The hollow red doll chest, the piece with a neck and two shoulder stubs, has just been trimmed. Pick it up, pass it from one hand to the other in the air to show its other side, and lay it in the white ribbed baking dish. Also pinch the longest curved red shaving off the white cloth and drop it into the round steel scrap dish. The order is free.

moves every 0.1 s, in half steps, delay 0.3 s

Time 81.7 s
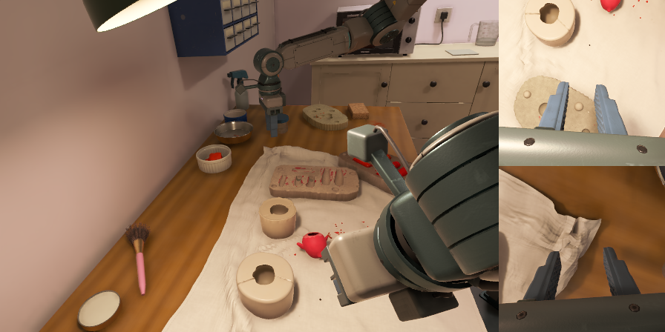C532 R511599469500600500481500598045e598529493 L524573304489588545597501523027e616530310

hold
hold
hold
hold
hold
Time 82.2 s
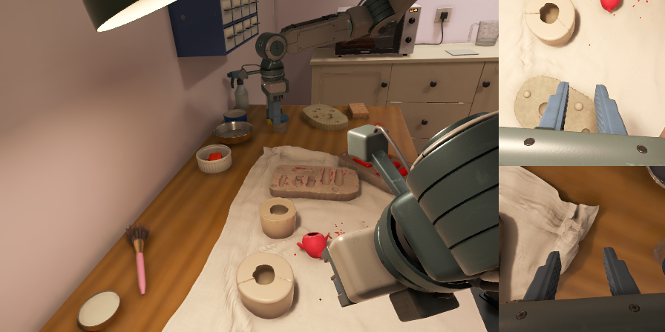C532 R513591469501600500481500598045e598525499 L524573304489588545597501523027e616530309

hold
hold
hold
hold
hold
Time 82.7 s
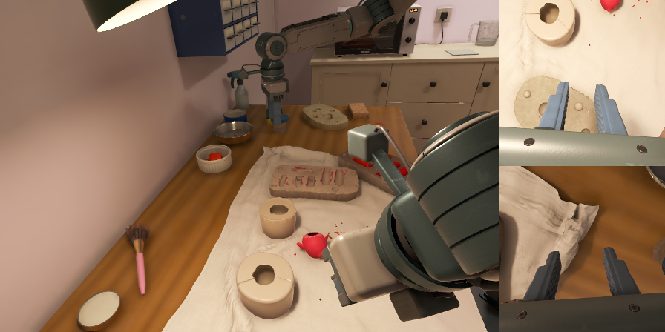C532 R514591469501600500481500598045e598525499 L524573304489588545597501523027e616530309

hold
hold
hold
hold
hold
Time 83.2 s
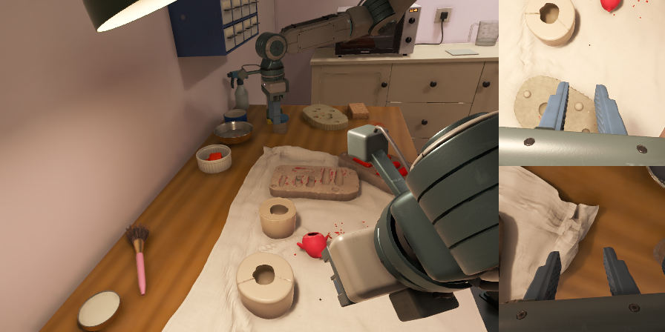C532 R514591469501600500481501598045e598525499 L524573304489588545597501523027e616530309

done
